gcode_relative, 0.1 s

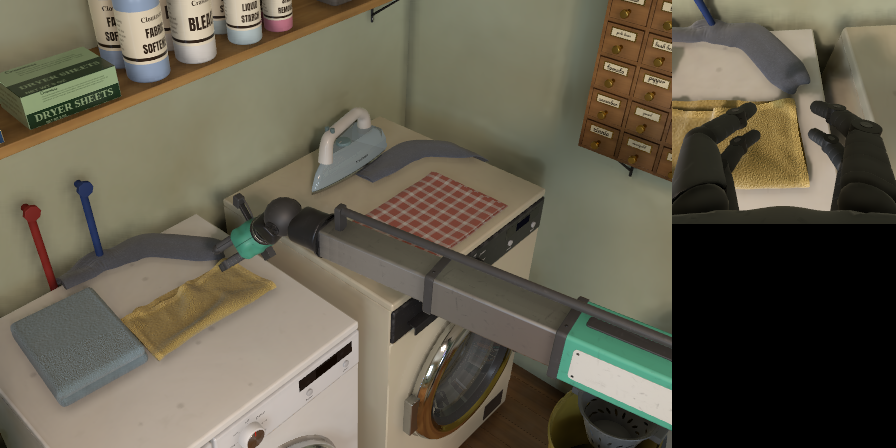R 1088 136 83, 70 -2 -72, -2 -100 0, 60, tips 18 -38 146, 18 38 147, -18 38 147, -18 -38 146. Camera 73 839 1062, 57 -56 -60, -71 -70 -2

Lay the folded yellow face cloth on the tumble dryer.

G91 G1 X-0.9 Y-1.5 Z-5.0 A0.0 B1.8 C0.0 S60.0
